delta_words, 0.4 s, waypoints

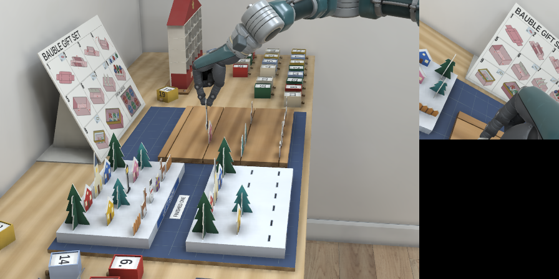R -19 482 1364, -11 99 2, -94 -11 32, 0, tips 15 40 124, 16 52 126, 7 45 63, -10 42 56, -22 42 51. Base. Camera 654, -1 39 92, 100 2 0

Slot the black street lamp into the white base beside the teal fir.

R right 34 up 25 near 94 tipaway 0t503510496i502490496m500500500r500500500l500500500 B500500500
